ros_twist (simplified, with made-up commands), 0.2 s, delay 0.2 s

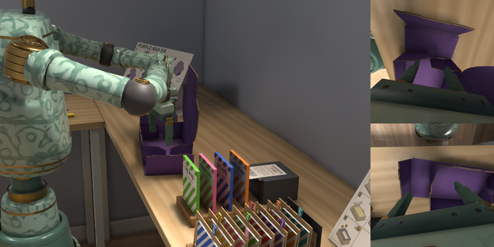R 432 -91 112, 4 9 -100, -28 96 8, 106. L 486 153 83, 3 -3 -100, 99 -13 4, 62. Base. Camera 161 -1582 647, 22 92 -31, 97 -23 1

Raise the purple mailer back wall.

right_twist: {linear: {x: 0.023, y: -0.061, z: -0.150}, angular: {x: -0.04, y: 0.05, z: -0.50}}
right_gripper: {position: 0.110}
left_twist: {linear: {x: 0.000, y: 0.000, z: 0.000}, angular: {x: 0.00, y: 0.00, z: 0.00}}
left_gripper: {position: 0.064}
cmd_vel: {linear: {x: 0.000, y: 0.000}, angular: {z: 0.00}}
